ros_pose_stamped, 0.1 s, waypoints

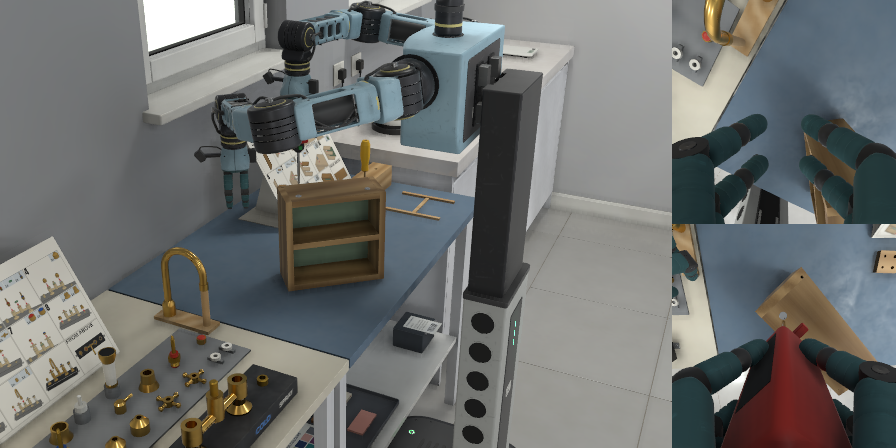R 382 104 1251, 1 -1 -100, -1 -100 1, 21, tips 19 -18 130, 19 19 130, -19 17 130, -19 -16 130. L 460 265 1112, 0 0 -100, 54 -84 0, 25, tips 19 21 131, 19 -20 131, -19 -21 131, -19 21 131. Base. Camera -517 1702 1869, 40 -81 -43, -89 -45 0
right_pose: {position: {x: 0.3821, y: 0.1045, z: 1.2509}, orientation: {x: 1.000, y: -0.003, z: 0.004, w: 0.003}}
right_gripper: {position: 0.0212}
right_thumb: {thumb_x: 0.0186, thumb_y: -0.0184, thumb_z: 0.1298}
right_index: {index_x: 0.0186, index_y: 0.0190, index_z: 0.1302}
right_middle: {middle_x: -0.0186, middle_y: 0.0166, middle_z: 0.1298}
right_ring: {ring_x: -0.0186, ring_y: -0.0157, ring_z: 0.1296}
left_pose: {position: {x: 0.4602, y: 0.2648, z: 1.1120}, orientation: {x: 0.959, y: 0.284, z: -0.002, w: 0.001}}
left_gripper: {position: 0.0247}
left_thumb: {thumb_x: 0.0185, thumb_y: 0.0205, thumb_z: 0.1314}
left_index: {index_x: 0.0186, index_y: -0.0204, index_z: 0.1310}
left_middle: {middle_x: -0.0186, middle_y: -0.0205, middle_z: 0.1313}
left_ring: {ring_x: -0.0186, ring_y: 0.0205, ring_z: 0.1307}
base: {forward: 0.0000, left: 0.0000, turn_left: 0.000}

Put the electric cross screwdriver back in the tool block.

right_pose: {position: {x: 0.3823, y: 0.1041, z: 1.2640}, orientation: {x: 1.000, y: -0.011, z: 0.001, w: 0.002}}
right_gripper: {position: 0.0072}
right_thumb: {thumb_x: 0.0167, thumb_y: 0.0074, thumb_z: 0.1180}
right_index: {index_x: 0.0216, index_y: -0.0210, index_z: 0.1052}
right_middle: {middle_x: -0.0156, middle_y: -0.0224, middle_z: 0.1019}
right_ring: {ring_x: -0.0156, ring_y: 0.0224, ring_z: 0.1036}
left_pose: {position: {x: 0.4606, y: 0.2655, z: 1.1110}, orientation: {x: 0.959, y: 0.284, z: -0.002, w: 0.000}}
left_gripper: {position: 0.0244}
left_index: {index_x: 0.0186, index_y: -0.0202, index_z: 0.1312}
left_middle: {middle_x: -0.0186, middle_y: -0.0203, middle_z: 0.1315}
left_ring: {ring_x: -0.0186, ring_y: 0.0210, ring_z: 0.1310}
base: {forward: 0.0002, left: 0.0000, turn_left: 0.000}
